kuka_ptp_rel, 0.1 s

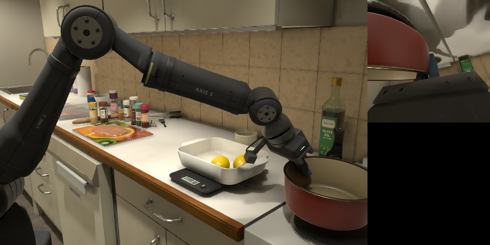R joints -10 42 68 16 36 -29, 751 161 94, 52 25 -81, -47 88 -3, 6. Camera 521 -623 430, -9 96 -26, 100 9 -2

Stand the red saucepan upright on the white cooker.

PTP_REL {A1 0.12, A2 0.91, A3 -0.16, A4 -1.01, A5 -0.82, A6 0.35}
GRIP(0.0)
